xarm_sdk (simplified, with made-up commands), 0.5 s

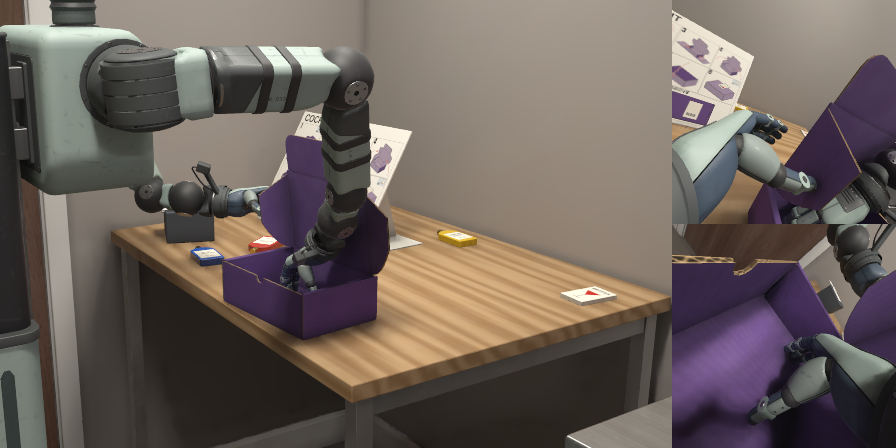R 436 4 772, 6 4 -100, -9 100 3, 81, tips 12 -11 103, 18 89 104, 3 90 105, -11 91 102. L 465 118 917, 21 -96 -16, -97 -20 -12, 68, tips 13 3 104, 18 -77 105, 3 -78 105, -10 -78 102. Base. Camera -357 -1296 1307, 54 81 -25, 83 -55 1
right.set_servo_cartesian([435.9, 3.8, 772.2, 178.0, 3.6, -175.2])
right.set_gripper_position(850)
right.move_thumb(12.4, -10.7, 103.2)
right.move_index(17.8, 88.9, 103.9)
right.move_middle(3.1, 90.0, 105.1)
right.move_ring(-10.9, 90.5, 102.5)
left.set_servo_cartesian([465.0, 118.4, 916.5, -144.3, -78.3, -113.7])
left.set_gripper_position(721)
left.move_thumb(13.0, 3.3, 104.2)
left.move_index(17.9, -77.4, 105.4)
left.move_middle(3.0, -77.9, 105.2)
left.move_ring(-10.2, -78.1, 101.8)
base.move(0.0, 0.0, 0.0)

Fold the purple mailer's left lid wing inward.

right.set_servo_cartesian([435.7, 1.3, 757.7, 179.2, 3.0, -175.5])
right.set_gripper_position(776)
right.move_thumb(13.6, -4.5, 105.2)
right.move_index(17.7, 88.5, 104.4)
right.move_middle(0.9, 94.4, 105.0)
right.move_ring(-10.8, 89.8, 102.5)
left.set_servo_cartesian([474.9, 80.7, 913.9, -158.6, -79.0, -104.5])
left.set_gripper_position(700)
left.move_thumb(13.3, 0.8, 103.5)
left.move_index(17.5, -77.8, 105.4)
left.move_middle(2.9, -78.3, 105.2)
left.move_ring(-10.2, -78.3, 101.8)
